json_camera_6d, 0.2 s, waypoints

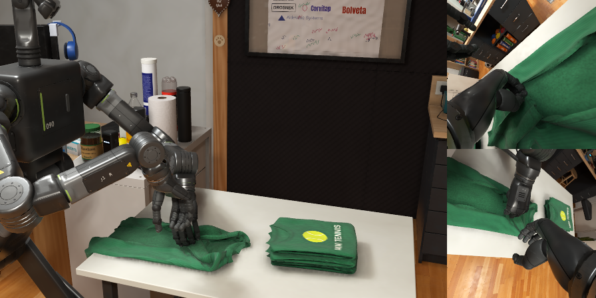R -143 193 1261, -10 99 7, 63 1 78, 36, tips 15 21 124, 21 72 125, 4 72 125, -13 73 122, -28 75 109. L -113 262 1433, 15 90 40, 14 -42 90, 0, tips 15 -51 119, 22 -56 125, 4 -52 123, -13 -51 122, -28 -53 109. Base. Camera 1531, 0 -95 -32
{"right": {"position": [-0.143, 0.193, 1.261], "rotation": [-0.773, -0.122, 0.622, 0.626, 0.006, 0.780], "gripper": 0.036, "thumb": [0.015, 0.021, 0.124], "index": [0.021, 0.072, 0.125], "middle": [0.004, 0.072, 0.125], "ring": [-0.013, 0.073, 0.122], "little": [-0.028, 0.075, 0.109]}, "left": {"position": [-0.113, 0.262, 1.433], "rotation": [-0.979, 0.083, 0.188, 0.137, -0.417, 0.898], "gripper": 0.000, "thumb": [0.015, -0.051, 0.119], "index": [0.022, -0.056, 0.125], "middle": [0.004, -0.052, 0.123], "ring": [-0.013, -0.051, 0.122], "little": [-0.028, -0.053, 0.109]}, "base": [0.000, 0.000, 0.000]}

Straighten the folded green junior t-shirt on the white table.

{"right": {"position": [-0.143, 0.193, 1.261], "rotation": [-0.773, -0.122, 0.622, 0.626, 0.006, 0.780], "gripper": 0.036, "thumb": [0.015, 0.021, 0.124], "index": [0.021, 0.073, 0.125], "middle": [0.004, 0.072, 0.125], "ring": [-0.013, 0.073, 0.122], "little": [-0.028, 0.074, 0.109]}, "left": {"position": [-0.113, 0.259, 1.432], "rotation": [-0.979, 0.083, 0.188, 0.137, -0.417, 0.898], "gripper": 0.000, "thumb": [0.018, -0.066, 0.111], "index": [0.020, -0.040, 0.118], "middle": [0.004, -0.048, 0.121], "ring": [-0.013, -0.051, 0.122], "little": [-0.028, -0.053, 0.109]}, "base": [0.000, 0.000, 0.000]}
